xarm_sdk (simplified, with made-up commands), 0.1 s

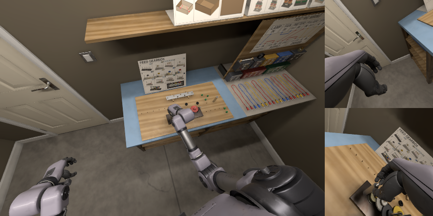R 487 -263 114, 7 -1 -100, 100 0 7, 17, tips 15 29 124, 22 61 125, 5 62 125, -12 43 56, -28 40 51. L 441 390 206, 0 0 -100, -100 0 0, 44, tips 15 -18 124, 23 -76 126, 5 -76 125, -13 -76 122, -34 -77 109. Base. Head -29 62. Camera 216 -31 871, 41 -23 -88, -49 -87 0
right.set_servo_cartesian([486.6, -262.7, 113.9, 175.9, 0.6, 90.2])
right.set_gripper_position(154)
right.move_thumb(14.9, 29.2, 123.7)
right.move_index(21.7, 61.3, 125.4)
right.move_middle(5.0, 61.9, 125.0)
right.move_ring(-11.7, 42.6, 55.8)
right.move_little(-27.8, 40.3, 51.1)
left.set_servo_cartesian([440.6, 389.5, 206.5, 180.0, 0.2, -90.0])
left.set_gripper_position(387)
left.move_thumb(14.8, -17.5, 124.3)
left.move_index(23.1, -76.4, 125.6)
left.move_middle(5.0, -76.0, 125.1)
left.move_ring(-13.4, -76.2, 121.7)
left.move_little(-34.3, -76.9, 109.5)
base.move(0.0, 0.0, 0.0)
head.move(-29.3, 61.9)

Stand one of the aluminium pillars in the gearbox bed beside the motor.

right.set_servo_cartesian([483.8, -290.6, 138.1, 175.9, 0.6, 88.1])
right.set_gripper_position(348)
right.move_thumb(14.9, 17.4, 124.2)
right.move_index(22.8, 74.7, 125.4)
right.move_middle(5.0, 74.7, 125.0)
right.move_ring(-11.7, 41.1, 60.7)
right.move_little(-26.7, 37.6, 56.9)
left.set_servo_cartesian([440.6, 389.4, 206.4, 180.0, 0.2, -90.0])
left.set_gripper_position(389)
left.move_thumb(14.4, -16.9, 124.1)
left.move_index(23.5, -76.4, 125.7)
left.move_middle(5.0, -76.0, 125.2)
left.move_ring(-13.6, -76.0, 121.7)
left.move_little(-34.7, -76.6, 109.5)
base.move(0.0, 0.2, 0.0)
head.move(-29.2, 61.8)
